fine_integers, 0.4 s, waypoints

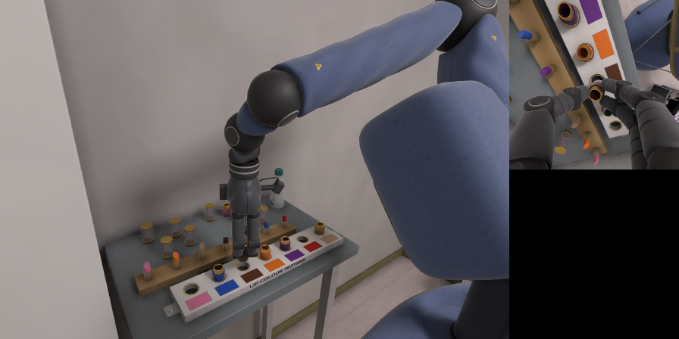R 465 60 80, 6 -2 -100, -96 26 -7, 16, tips 0 -18 176, 15 20 178, -15 20 178. Base. Camera -24 258 469, 85 -39 -37, -41 -91 2
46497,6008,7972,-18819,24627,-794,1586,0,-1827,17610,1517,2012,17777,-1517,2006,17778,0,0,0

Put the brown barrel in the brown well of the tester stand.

46400,5879,7411,-18512,25057,-751,91,0,-1190,17409,1517,1429,17592,-1517,1416,17591,-20,-4,-4
